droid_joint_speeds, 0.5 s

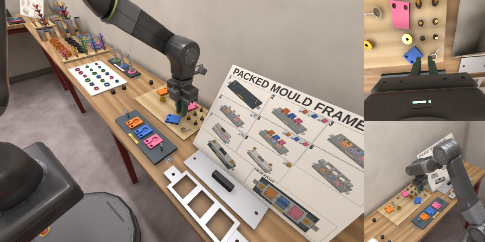R joints 13 46 81 0 54 -5, 564 -186 76, -1 0 -100, -15 -99 0, 17. Torso joints 437. Camera 193 -479 482, 57 44 -69, 63 -78 2

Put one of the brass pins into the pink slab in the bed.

[-0.02, 0.15, -0.26, 0.00, 0.10, 0.02, 0.84, 0.000]
